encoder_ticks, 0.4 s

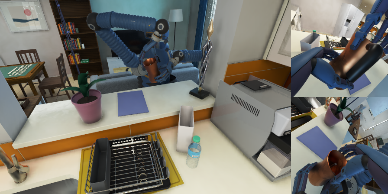R joints 19 143 11 125 143 -111 152, 323 -390 416, -2 22 -98, -60 -78 -16, 88, tips 1 1 145, 30 103 143, 8 104 143, -11 102 139. L joints 103 10 -78 122 69 -42 121, 324 -360 317, -57 -68 -46, -80 58 15, 88, tips 14 8 143, 24 -93 143, 6 -97 144, -10 -97 138. Torso joints 338. Camera 1039 -1094 755, -64 56 -52, 68 73 -4
2264,3673,2176,3469,3679,780,3775,88,1,1,145,30,103,143,8,104,143,-11,102,139,3216,2157,1164,3439,2837,1571,3422,88,14,8,143,24,-93,143,6,-97,144,-10,-97,138,338

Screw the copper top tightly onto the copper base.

2279,3644,2201,3483,3649,783,3746,78,27,41,147,18,70,142,4,84,142,-12,97,139,3223,2149,1165,3458,2757,1519,3504,73,20,-35,140,21,-62,137,6,-76,139,-10,-89,138,338
